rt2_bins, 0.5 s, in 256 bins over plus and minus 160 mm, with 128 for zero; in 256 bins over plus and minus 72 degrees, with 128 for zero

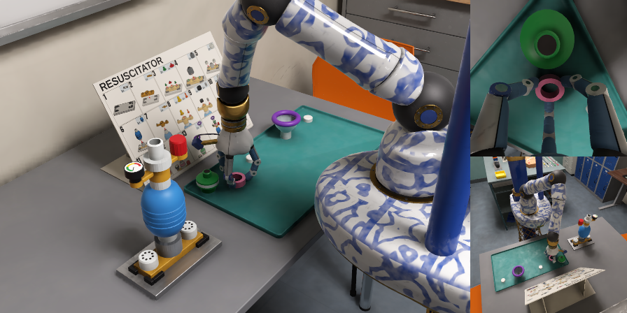R 485 35 25, 1 0 -100, 36 -93 0, 40, tips 0 -25 146, 25 15 146, -25 15 146. Base. Camera -248 896 833, 54 -64 -55, -78 -63 -3

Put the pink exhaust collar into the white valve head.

0 127 132 180 128 128 128 210 128 128 129 128 128 128 128 128 128 128 128 128
